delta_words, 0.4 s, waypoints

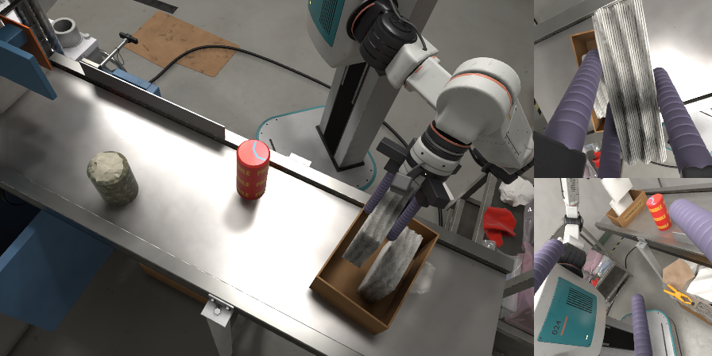R -114 495 924, 44 24 -87, -83 -25 -49, 116. L 250 618 272, -26 90 -36, -81 0 59, 55. Camera 1803, 6 87 49, 100 -7 0

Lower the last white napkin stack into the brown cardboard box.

R right 0 tipaway 0 L down 93 away 1 close 7
